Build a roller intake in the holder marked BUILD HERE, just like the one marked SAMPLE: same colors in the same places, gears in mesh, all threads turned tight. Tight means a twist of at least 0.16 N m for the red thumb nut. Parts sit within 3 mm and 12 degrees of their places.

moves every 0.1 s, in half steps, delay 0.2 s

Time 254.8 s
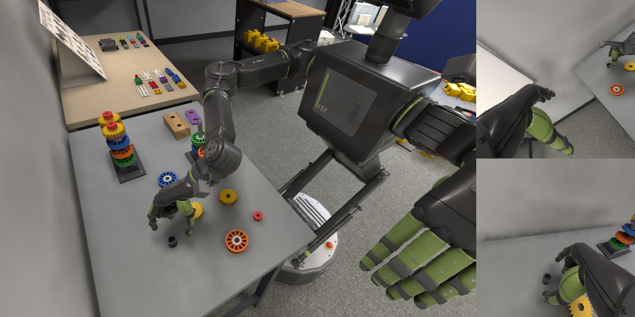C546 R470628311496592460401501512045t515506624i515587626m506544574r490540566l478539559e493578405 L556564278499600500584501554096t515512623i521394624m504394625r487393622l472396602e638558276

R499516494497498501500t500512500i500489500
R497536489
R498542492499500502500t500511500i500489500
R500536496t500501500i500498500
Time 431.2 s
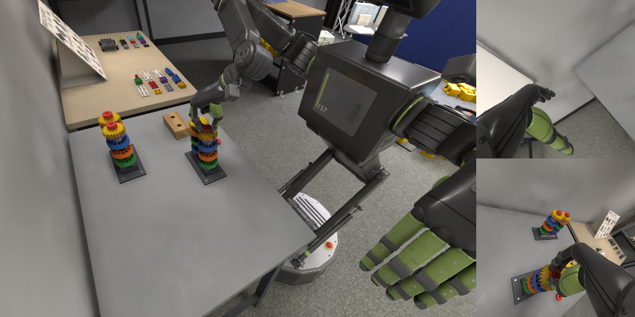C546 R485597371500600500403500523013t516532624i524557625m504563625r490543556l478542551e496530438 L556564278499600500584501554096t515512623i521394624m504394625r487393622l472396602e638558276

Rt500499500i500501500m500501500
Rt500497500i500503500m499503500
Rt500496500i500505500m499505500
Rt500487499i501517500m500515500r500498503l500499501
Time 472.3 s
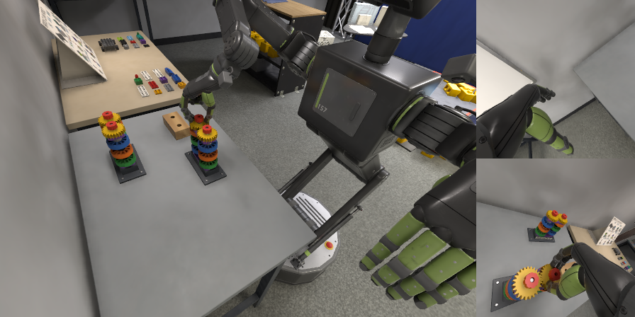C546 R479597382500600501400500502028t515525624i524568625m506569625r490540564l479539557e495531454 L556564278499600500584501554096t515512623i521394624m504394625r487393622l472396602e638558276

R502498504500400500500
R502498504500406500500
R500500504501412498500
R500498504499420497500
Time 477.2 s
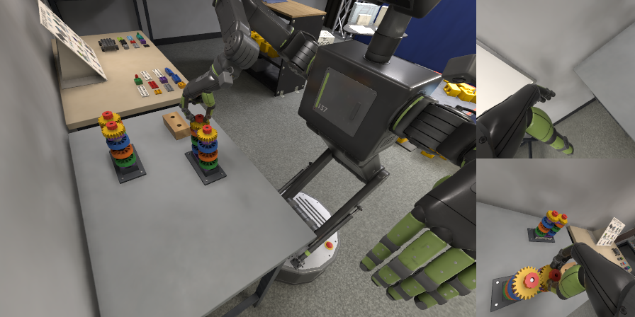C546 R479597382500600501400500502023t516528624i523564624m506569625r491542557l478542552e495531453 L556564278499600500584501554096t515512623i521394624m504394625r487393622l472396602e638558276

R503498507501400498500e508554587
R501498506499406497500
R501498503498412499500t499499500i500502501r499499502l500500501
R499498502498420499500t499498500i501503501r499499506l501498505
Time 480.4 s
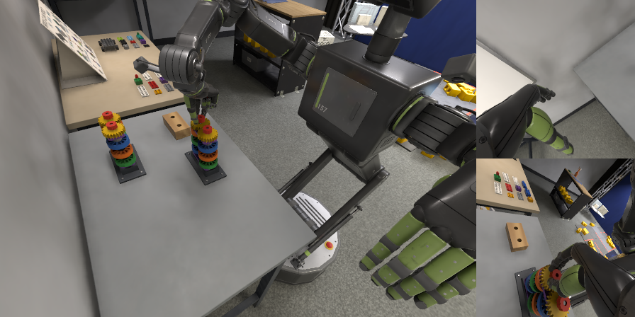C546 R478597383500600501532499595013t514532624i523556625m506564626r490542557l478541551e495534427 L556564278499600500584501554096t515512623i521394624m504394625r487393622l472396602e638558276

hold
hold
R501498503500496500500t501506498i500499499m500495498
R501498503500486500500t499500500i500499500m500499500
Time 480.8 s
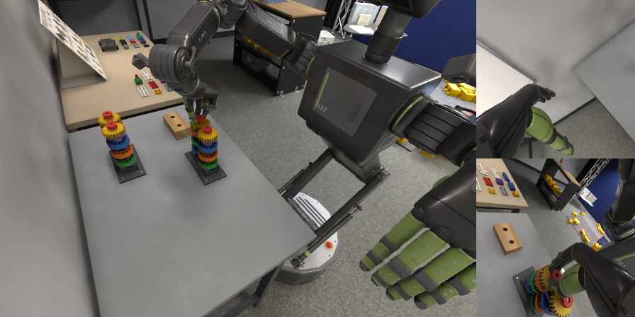C546 R478597383500600501542499591013t514532624i523556625m506564626r490542556l478541551e495535426 L556564278499600500584501554096t515512623i521394624m504394625r487393622l472396602e638558276

R502498501500458500500t500498500i500502500m500502500
R502498501500428500500t500496500i500504500m500504500e509482505
R502498501500406500500t500494500i501512500m500507500r500499502l500499502
R503498499500396500500t500494500i500511501r501497503l500499504
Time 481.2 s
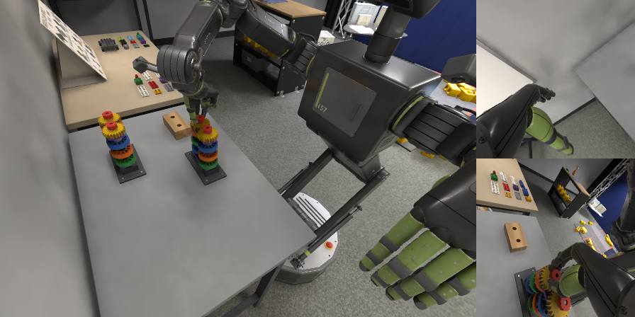C546 R478597383500600501520499598017t515530624i524557625m506566626r490542556l478541551e495535426 L556564278499600500584501554096t515512623i521394624m504394625r487393622l472396602e638558276

R501498498500394500500t500497500m500501500r500498506l500499503e505480541
R500498500500394500500m500498499r500499504l501499505
R503498502500394500500t500501500r500500503l501499504
R503498502500392500500r500500502l501499504e499498579
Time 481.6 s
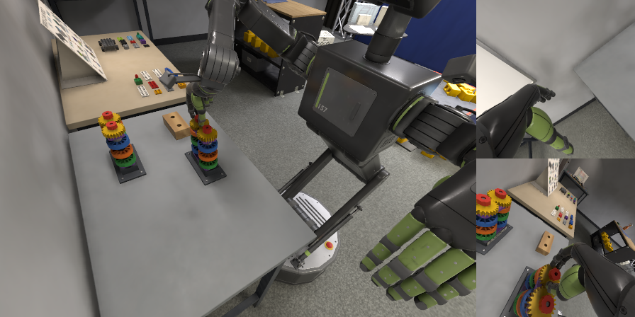C546 R478597382499600501445499583030t515524624i524568626m506571626r490540561l478540555e496530432 L556564278499600500584501554096t515512623i521394624m504394625r487393622l472396602e638558276

R503498502500392500500m500499500r500500502
R505498503500394500500r500500502
R505498503500394500500r500500502l500500501
R503498502500394500500r500500502e503546603
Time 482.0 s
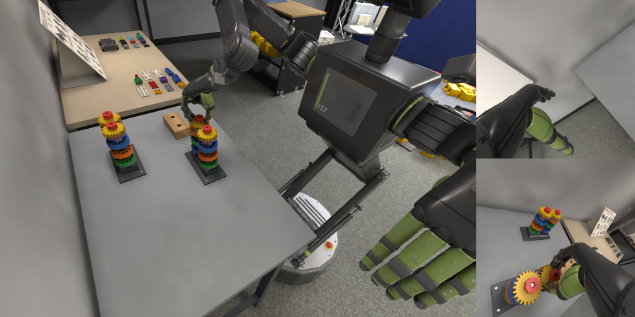C546 R479597382500600500401500516029t515525624i523568626m506569625r490540564l479539559e496530450 L556564278499600500584501554096t515512623i521394624m504394625r487393622l472396602e638558276

R502500504500396500500
R503500507500400500500
R501498506501408498500
R500498504501414498500e504536540
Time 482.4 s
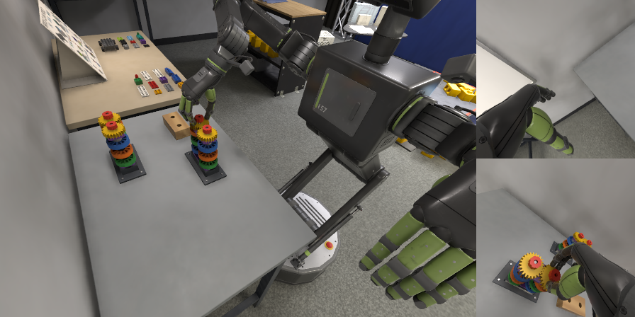C546 R479597382499600501420500440028t515525624i523568626m506568625r490540566l479539560e496540472 L556564278499600500584501554096t515512623i521394624m504394625r487393622l472396602e638558276

R501500503498428499500
R499498502498460499500
hold
hold
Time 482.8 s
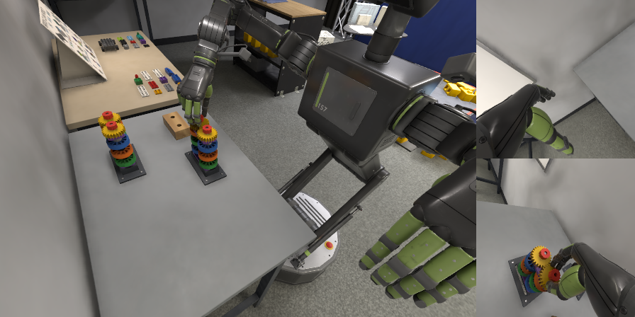C546 R479597382499600500466500406028t515525624i523568626m506568625r490540566l479539560e496548481 L555564278499600500584501554096t515512623i521394624m504394625r487393622l472396602e638558276

R502498501500504500500t500502500i500496500m500498500
R501500503500506500500t500505500i500494500m500495500
R502500504500508500500i500493499
R502498501500516500500t500505500i500493499m500495500
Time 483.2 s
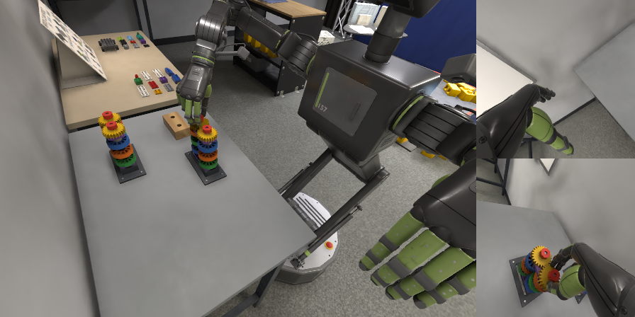C546 R479597382499600500466500406026t515526624i523567626m506567625r490540566l479539560e496549481 L556564278499600500584501554096t515512623i521394624m504394625r487393622l472396602e638558276

R502498501500542500500t500502500i500494500m500498500
R500498500500568500500t500499500m500501500
R501498498500584500500t501505499i500500499m500498499e491470457
R501500498500594500500t502510497i499499498m500495498r500501498l500500498
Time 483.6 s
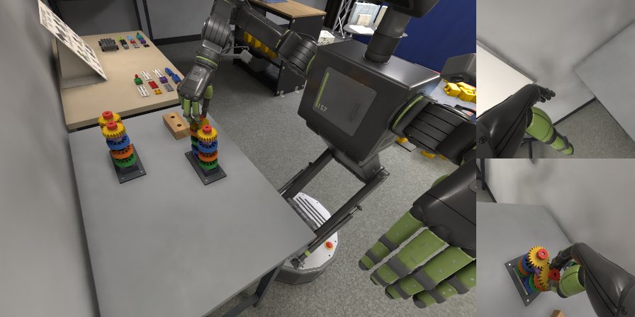C546 R479597383500600501445501416018t514528625i524560626m506564626r490540566l479539560e496547480 L555564278499600500584501554096t515512623i521394624m504394625r487393622l472396602e638558276

R498498499497600501500t502515496i499498498m500492497r500500497l501500497
R497498501499604502500t502513496
R497498501500608500500m499491497r500500497l501501497e498452393
R497498501500608500500t501511497i500496499r500500497e509450390
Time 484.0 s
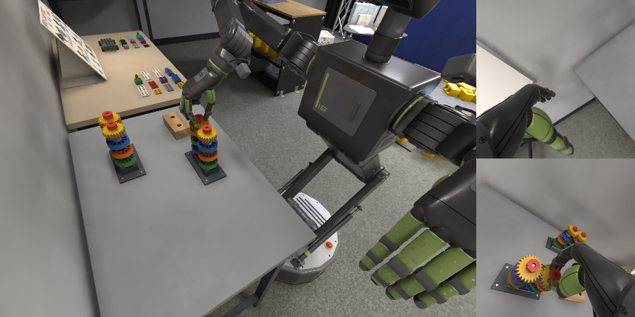C546 R479597382500600500404500473016t515531624i523559624m506565625r490540564l479539558e494540468 L556564278499600500584501554096t515512623i521394624m504394625r487393622l472396602e638558276

R499498502500608500500l501500498
R500498504500608500500t500511497r500500497l500500498
R500498504500608500500e510492419
R500498504500606500500i499497499r500501497l500500498e512494427
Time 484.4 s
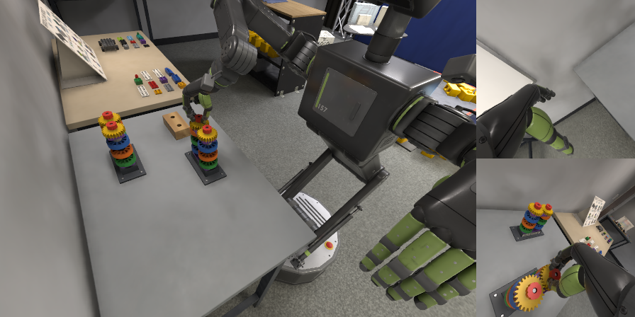C546 R478597382500600500414499552015t516531624i524559625m506565626r490540561l479540555e495531446 L556564278499600500584501554096t515512623i521394624m504394625r487393622l472396602e638558276

R500498504500606500500
R499498506497606501500r500501498l500501498
R500498507497606501500e494520471
R501498506500604500500
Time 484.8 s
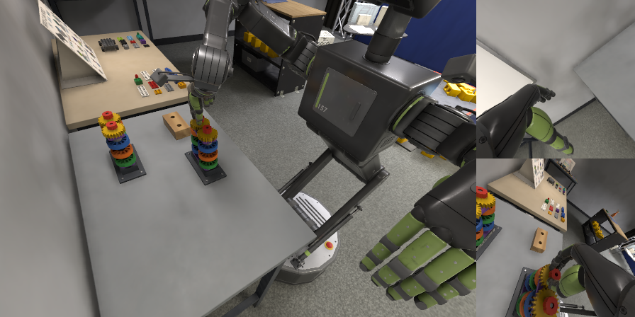C546 R478597382500600501479499598015t516531624i524559625m506565626r490541558l479540553e496531430 L556564278499600500584501554096t515512623i521394624m504394625r487393622l472396602e638558276

R502498504500574500500t499511497r499501499l500501499
R501498503500530500500
hold
Rr500502499
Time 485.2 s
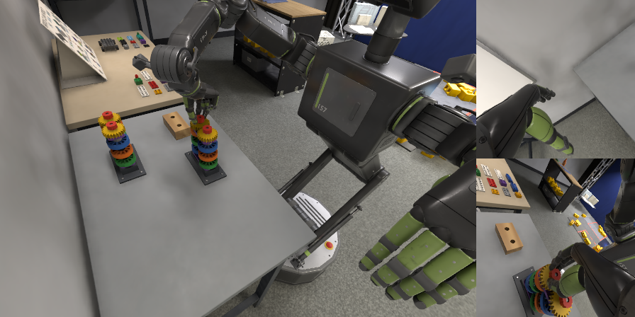C546 R478597383499600501541499591016t515531624i523559625m506565626r490541556l478541551e495535426 L555564278499600500584501554096t515512623i521394624m504394625r487393622l472396602e638558276

Rt500510497i499498499m500492497r500501500
R501498503498498499500t500504499i500499500m500496499
R501498503498494499500t500499500i500501500m500501500r500499500
R501498503499468502500t500497500i500503500m500503500r500499500
R502498501499436502500t500496500i500505500m500505500
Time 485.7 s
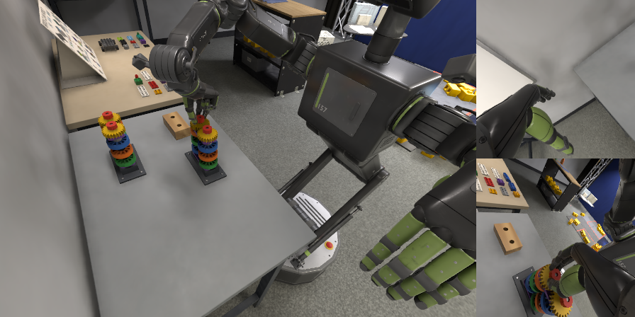C546 R478597383500600501541499591016t515531624i523559624m506565626r490543556l478542551e495535426 L556564278499600500584501554096t515512623i521394624m504394625r487393622l472396602e638558276

R502498501500412500500e510480511
R502498501500398500500m500502500
R502496501502394501500i500503500r500500501l500500501
R502498501502394501500t500499500i500503500r500499504l500499504e502482546
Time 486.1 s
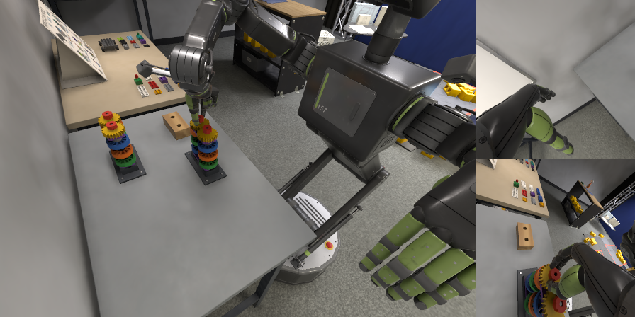C546 R478597382500600500499500600024t515527624i523563625m506569626r490542556l478542551e496533428 L556564278499600500584501554096t515512623i521394624m504394625r487393622l472396602e638558276

R502498501500394500500i500503500m500499499r500499503l501497504
R504498500500392500500r500499507l501498505
R504498500500392500500i500502501m501499500l500500503e497506585
R503498502502394501500l500500503
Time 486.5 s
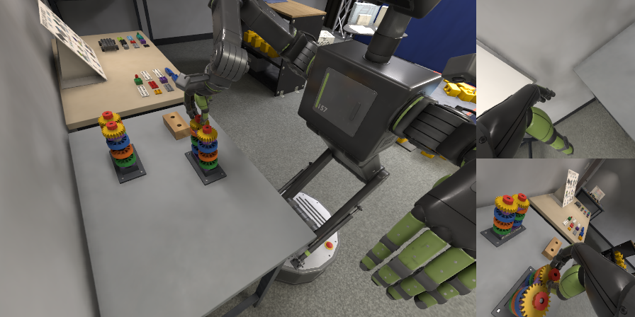C546 R478597382499600500426499568027t515526624i523567625m506569626r490541559l478540554e496529439 L556564278499600500584501554096t515512623i521394624m504394625r487393622l472396602e638558276

R504498505503394499500r500500502
R504498505501394498500r500500502l501499502
R502498504498396499500l501500502e505552602
R501500506500400500500
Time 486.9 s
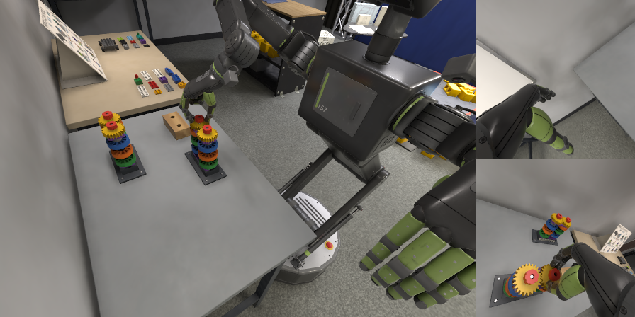C546 R479597382500600501400500492028t515526624i524569626m507568626r490540564l478539558e495533459 L556564278499600500584501554096t515512623i521394624m504394625r487393622l472396602e638558276

R501498506500406500500
R500498504499412497500
R500498504499420497500
R499498502498450499500
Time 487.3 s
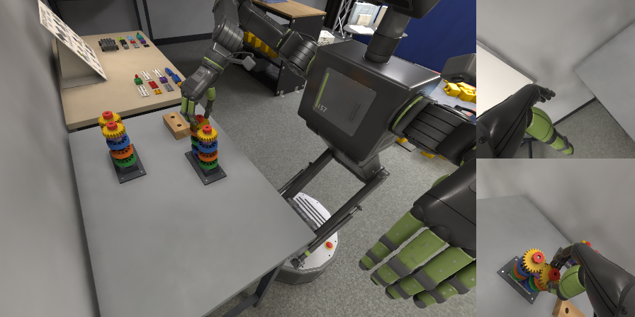C546 R480597382499600501434500425028t515526624i524569626m507568626r490540566l479539560e496544478 L556564278499600500584501554096t515512623i521394624m504394625r487393622l472396602e638558276

R499498502498482499500
hold
R502498501500500500500
Rt500504501i500494500m500495500e503490499
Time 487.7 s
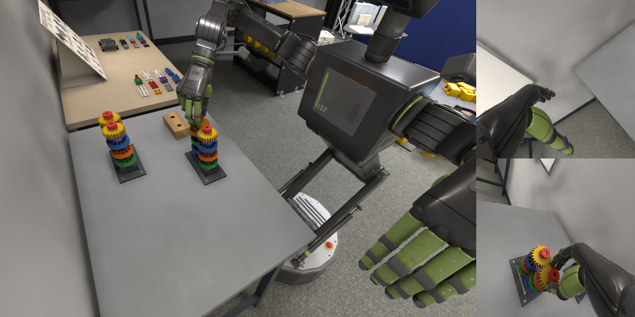C546 R479597383499600500467500406028t515526624i524569626m507568626r490540566l479539560e496550481 L555564278499600500584501554096t515512623i521394624m504394625r487393622l472396602e638558276

R502500501500504500500m500494500
R502498501500506500500t500505500i500494500m500494500
R501498503500508500500t500506500i500494500
R502498501500514500500t500502499i500494499m500500499
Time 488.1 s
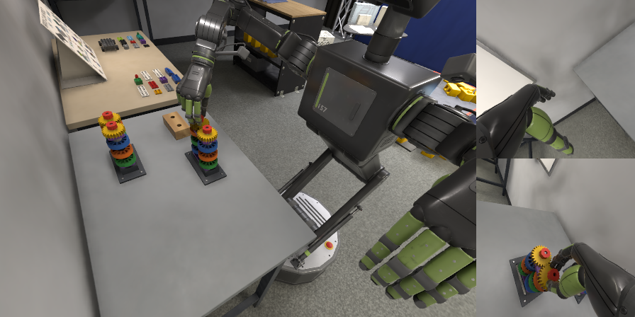C546 R479597382499600500466500406022t515528625i524565626m507565626r490540566l479539560e496549481 L555564278499600500584501554096t515512623i521394624m504394625r487393622l472396602e638558276

R502500501500538500500i500493499
R502500501500566500500t500506498i500498499m499496498
R502498501500584500500t502512497i499497499m499493498r500500498l500500499e491474461
R501498498500592500500t503517496i499496498m499491497r500500497l500500497
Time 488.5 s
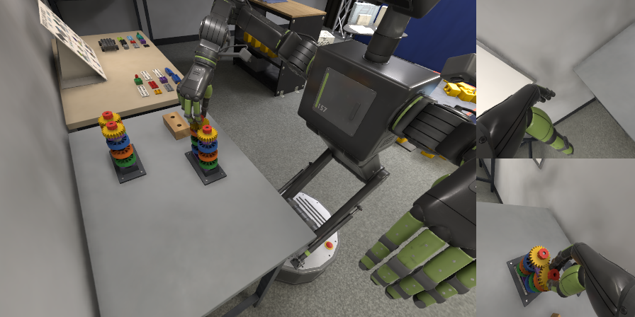C546 R479597382500600501452500412019t514528625i524559626m507565626r490540566l479539560e496547480 L555564278499600500584501554096t515512623i521394624m504394625r487393622l472396602e638558276

R499498497497600501500i499494498m500491497l501500497
R498498499499604502500i499494498m500491497r500500497
R498498499500606500500r500500497l501501498e498452393
R500498500500608500500l500500498e507452389
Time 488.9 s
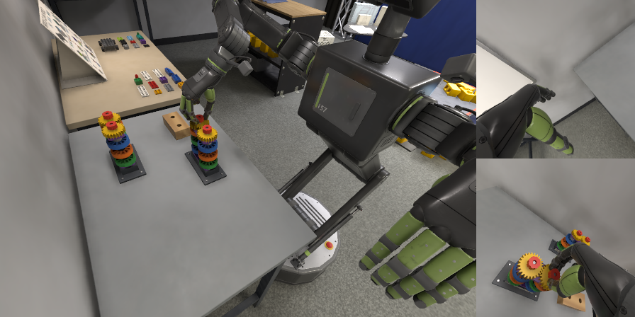C546 R479597382500600500407500462016t514531624i524559625m506564626r490540563l479539557e494540468 L555564278499600500584501554096t515512623i521394624m504394625r487393622l472396602e638558276

R499498502500608500500m500490497r500500497l500500498
R499498502500608500500l500500498e506484405
R498500503500608500500e508492414
R500500504499608497500r500501497l500501498e510496426
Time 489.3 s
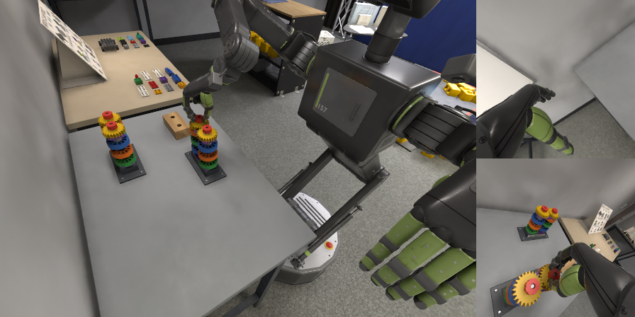C546 R478597382499600500409499541016t515531625i524559625m506564626r490540560l479540555e495531446 L556564278499600500584501554096t515512623i521394624m504394625r487393622l472396602e638558276

R500500504499608497500
R500498504500606500500
R500500504500606500500r500501499l500501499
R501500506497606501500e493520481
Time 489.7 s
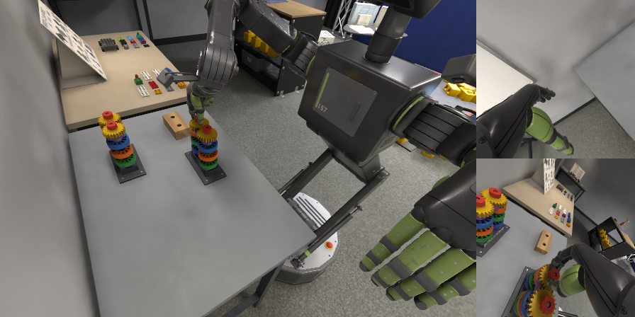C546 R478597382500600501467499595016t515530625i524559625m507564626r490541557l479540552e496531430 L556564278499600500584501554096t515512623i521394624m504394625r487393622l472396602e638558276

R501498506497578501500
R501498503500534500500t502515496r499501499l500501499
hold
hold
